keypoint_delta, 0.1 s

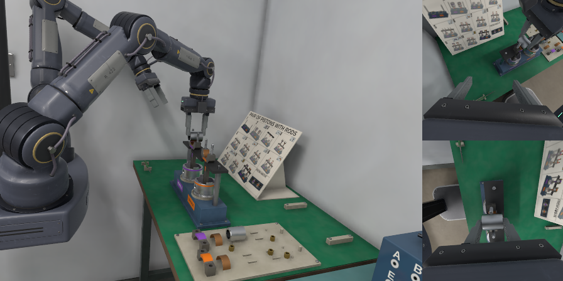R -29 254 1062, 0 100 0, 93 0 37, 46. L -184 186 1219, 56 82 -12, -21 0 -98, 92. Base. Camera 484, 3 25 97, 100 -10 0

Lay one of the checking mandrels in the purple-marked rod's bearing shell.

R500509500509501504490501496 L500500500500500500500500500
